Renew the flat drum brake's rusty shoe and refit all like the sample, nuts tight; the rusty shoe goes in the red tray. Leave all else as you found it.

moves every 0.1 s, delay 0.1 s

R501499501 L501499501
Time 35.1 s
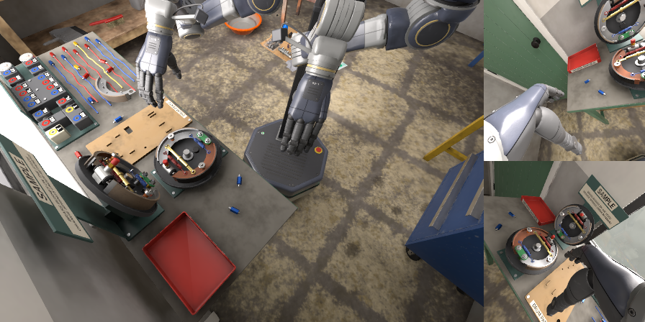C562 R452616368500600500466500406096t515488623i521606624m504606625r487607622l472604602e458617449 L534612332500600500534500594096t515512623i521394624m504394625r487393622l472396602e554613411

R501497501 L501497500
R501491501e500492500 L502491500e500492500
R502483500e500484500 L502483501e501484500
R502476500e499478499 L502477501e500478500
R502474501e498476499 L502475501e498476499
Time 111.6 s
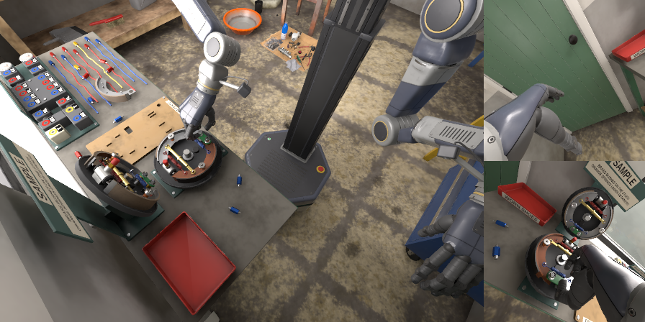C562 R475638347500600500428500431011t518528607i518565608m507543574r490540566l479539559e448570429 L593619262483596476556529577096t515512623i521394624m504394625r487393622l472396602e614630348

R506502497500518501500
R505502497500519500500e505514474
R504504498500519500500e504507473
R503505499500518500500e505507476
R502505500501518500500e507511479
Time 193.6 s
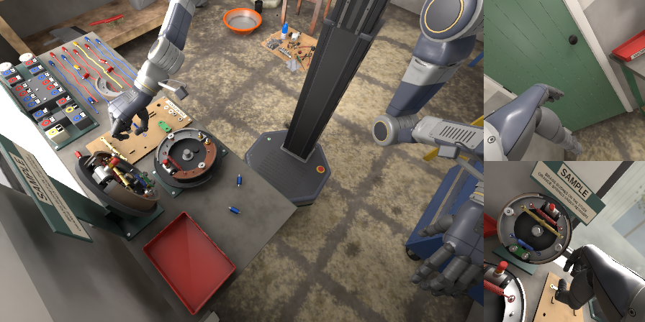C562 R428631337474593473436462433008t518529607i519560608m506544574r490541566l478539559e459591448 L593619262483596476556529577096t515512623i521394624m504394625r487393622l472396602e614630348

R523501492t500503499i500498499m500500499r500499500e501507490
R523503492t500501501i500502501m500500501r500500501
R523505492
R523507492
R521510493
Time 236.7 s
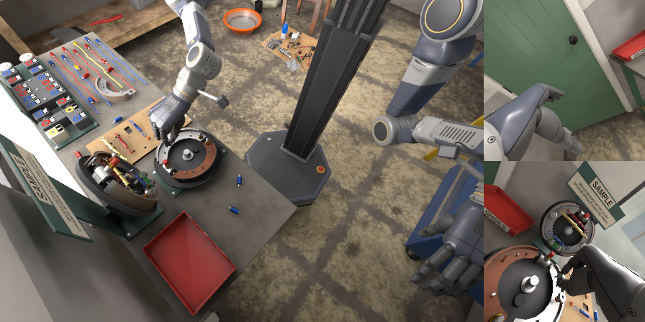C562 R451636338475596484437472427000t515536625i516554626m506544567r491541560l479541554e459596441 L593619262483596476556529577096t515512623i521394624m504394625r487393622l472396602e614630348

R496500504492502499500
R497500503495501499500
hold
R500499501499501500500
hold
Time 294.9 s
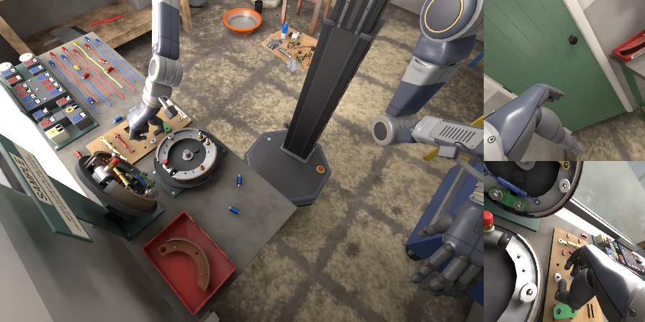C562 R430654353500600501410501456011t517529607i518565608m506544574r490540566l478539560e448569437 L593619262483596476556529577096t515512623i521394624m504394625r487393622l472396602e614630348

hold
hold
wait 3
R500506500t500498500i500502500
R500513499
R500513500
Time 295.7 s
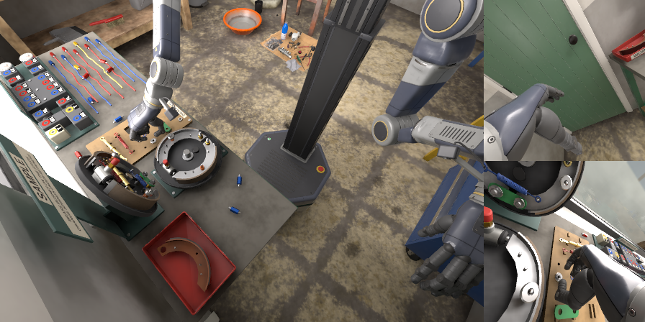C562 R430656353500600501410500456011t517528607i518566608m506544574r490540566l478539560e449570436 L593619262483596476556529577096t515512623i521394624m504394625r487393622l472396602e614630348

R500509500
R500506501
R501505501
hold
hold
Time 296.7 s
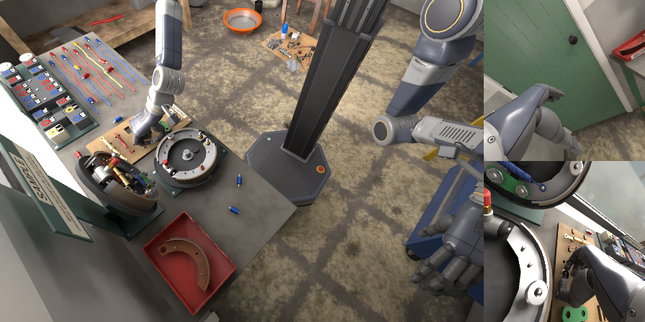C562 R430661353500600500410500456008t517531607i518563607m506544574r490540566l478539560e449574435 L593619262483596476556529577096t515512623i521394624m504394625r487393622l472396602e614630348

Rt500500499i500498499m500500499r500500499l501500499
Rt500502498i500497498m500500497r500500497l501500497
Rt501504499i501496499
Rm500500497r500500497
R501496501t500503499i500496499m500500497r500500497l500500498
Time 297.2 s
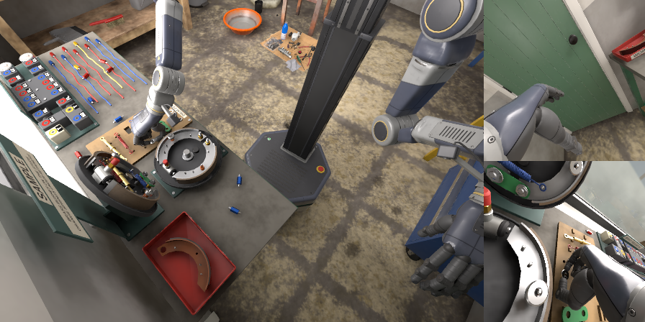C562 R430661353500600501410500456007t518531606i518561607m506544571r490540563l479539557e449574435 L593619262483596476556529577096t515512623i521394624m504394625r487393622l472396602e614630348

R501492500i500496499m500500497l500500498e499495501
R500488500t500504499m500500497r500500497l501501498e498491500
R501485500m500500497r500500497l501501498e498490501
R503479499m500500497l500501498e498487502
R505473498i501496498m500500497r500501498l500500498e497482500
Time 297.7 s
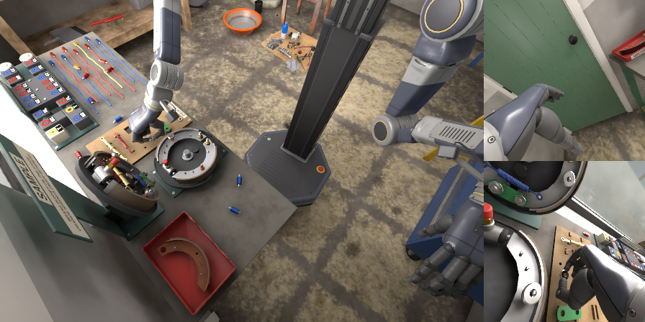C562 R430656353500600501410500456006t517531606i518561608m507544567r490540559l479540554e449571436 L593619262483596476556529577096t515512623i521394624m504394625r487393622l472396602e614630348

R510467494e497481498
R517465489500499500500m500501498r500501499l500501499e497483494
R526469483500495500500e497485487
R533476478500490500500r499501499l500501499e497487482
R538485474500488500500e497492478
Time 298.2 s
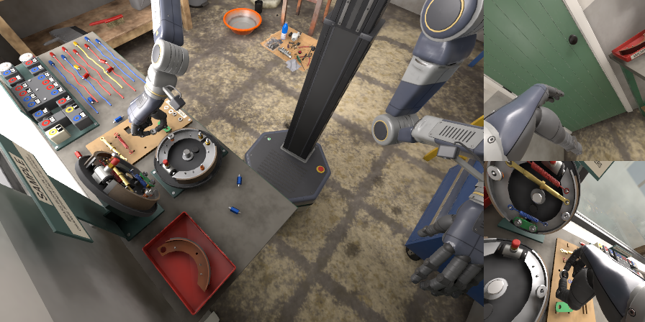C562 R439639347500600500412500452006t517532607i518561607m506545564r490541558l478541552e447562434 L593619262483596476556529577096t515512623i521394624m504394625r487393622l472396602e614630348

R540493473500489500500e498499473
R541497473500490500500e500504468
R541499473500490500500e501506468
R538500475499491500500e503506468
R534501477499491500500e504506471
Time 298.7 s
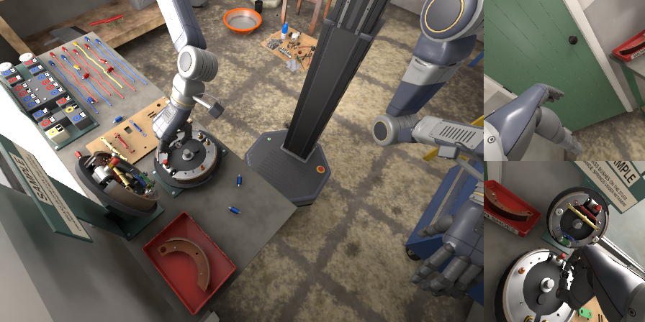C562 R461636332500600500424500435006t518532607i518561607m506545563r490542557l478541552e447561419 L593619262483596476556529577096t515512623i521394624m504394625r487393622l472396602e614630348

R527503482500493500500e504505476
R520505487500495500500
R513508493
R507509497
hold
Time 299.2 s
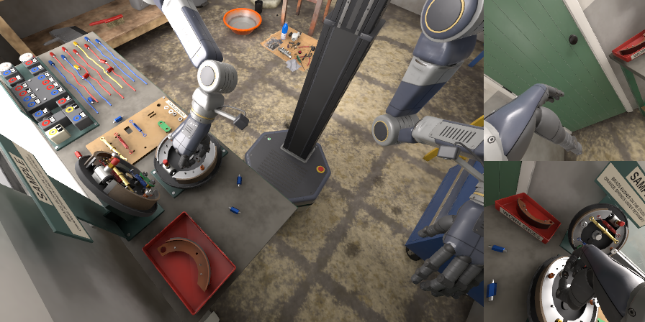C562 R473639324499600500430500428006t518532607i518561607m506545563r490542557l478541552e449565407 L593619261483596476556529577096t515512623i521394624m504394625r487393622l472396602e614630348

R501501500
hold
hold
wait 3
R503501499503500498500
R505502497505500496500
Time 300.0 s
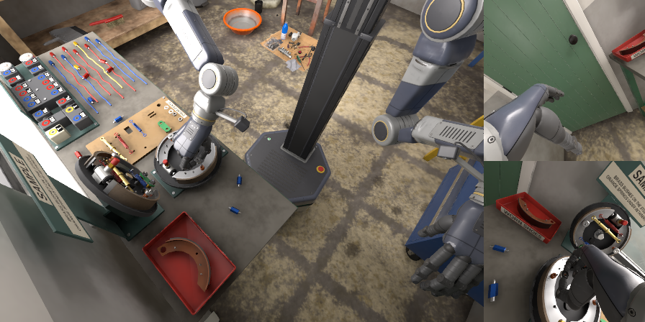C562 R473641324501600502430502428006t518532607i518561607m506545563r490542557l478541552e450566406 L593619262483596476556529577096t515512623i521394624m504394625r487393622l472396602e614630348

R505502497504500497500
R504502498503500498500
R502502500
R500502501
R500502501
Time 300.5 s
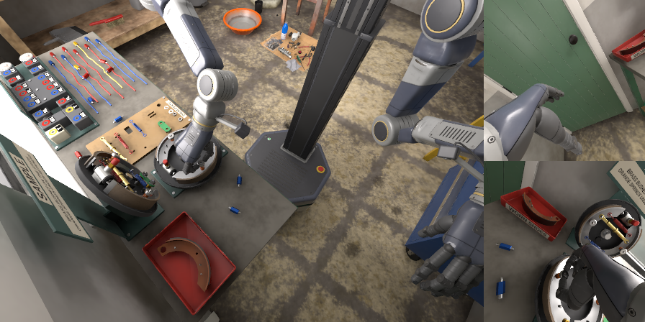C562 R475642323504600507431508428006t518532607i518561607m506545563r490542557l478541552e450566403 L593619261483596476556529577096t515512623i521394624m504394625r487393622l472396602e614630348

R501502501
R501503501
R501503501
R500504501e500499499
R500504501
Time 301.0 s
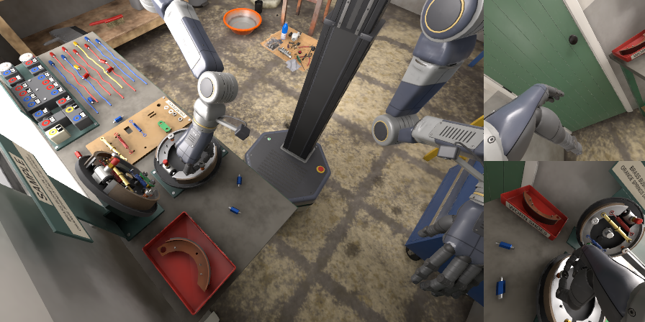C562 R475644323504600507431508428006t518532607i518561607m506545563r490542557l478541552e451567403 L593619261483596476556529577096t515512623i521394624m504394625r487393622l472396602e614630348

hold
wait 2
Rt500502499i500498500
Rt501500500i500499500
Rt500498500i500502500
Rt500497500i500502499
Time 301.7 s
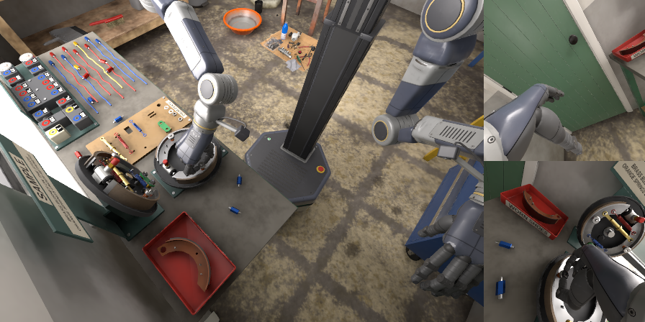C562 R475645323504600507431508428007t518531607i518561608m506545563r490542557l478541552e451567402 L593619261483596476556529577096t515512623i521394624m504394625r487393622l472396602e614630348

hold
Rt500499500i500501500m500500501
Rm500499505r500500503l500499504
Ri500501501m500498507r500499504l500499503
R500497500m500499507l501497504
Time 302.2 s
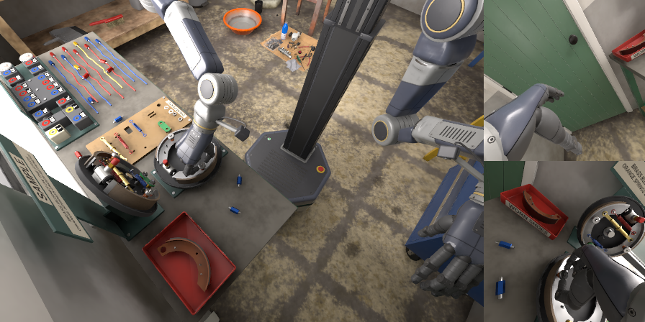C562 R475645323504600507431508428010t518529607i518563607m506544565r490542557l478541552e451567402 L593619261483596476556529577096t515512623i521394624m504394625r487393622l472396602e614630348

R500496500m500500506r501497504l501498503
R501495501499500501500l501499503
R501496501497500502500r500499503
R500496500495500503500l500500502
R500497500495500503500
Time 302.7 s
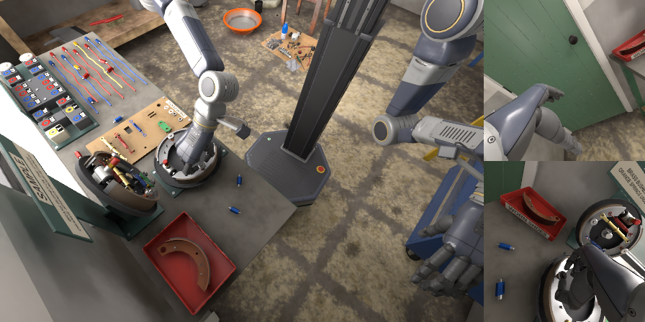C562 R475643323503600505430505428010t518529607i518564608m506543574r491539564l479539558e451566403 L593619261483596476556529577096t515512623i521394624m504394625r487393622l472396602e614630348

Rr500501501
R501499501r500501501l500500501
Rr500501501
Rm500500501
Rr500500501
Rt500505500i500495500
hold
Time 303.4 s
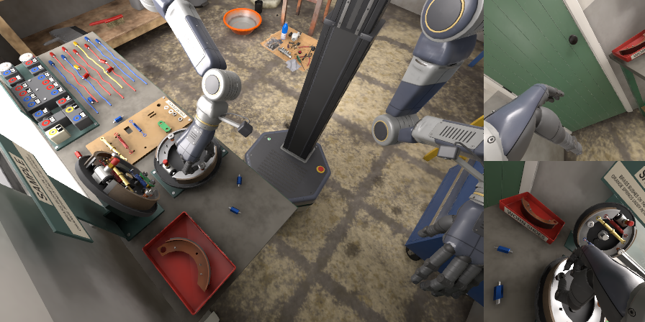C562 R475642322500600500430500428010t518529607i518564608m506543574r490540566l478539559e450567404 L593619261483596476556529577096t515512623i521394624m504394625r487393622l472396602e614630348

Ri500495500
Rt500503500i501496500
hold
Rt500502500i500498500
Rt500499499i500499499
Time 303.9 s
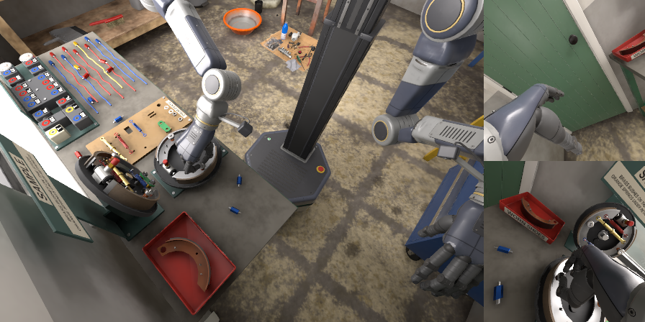C562 R475642322500600500430500428000t518535607i519557608m507543575r490540566l478539560e450567404 L593619261483596476556529577096t515512623i521394624m504394625r487393622l472396602e614630348

Rt500500498i500497498m500500499r500500499l501501499
R500501501t500501500i500501500m499500500r500501500l501500500
R500502501t500501500i500499500m500500499
R500503501t500503499i500498499m500500497r500500498l500500498
R501504501t500501500i500501500m500500501r500499500l500500501
R501504501m500500501l500500501
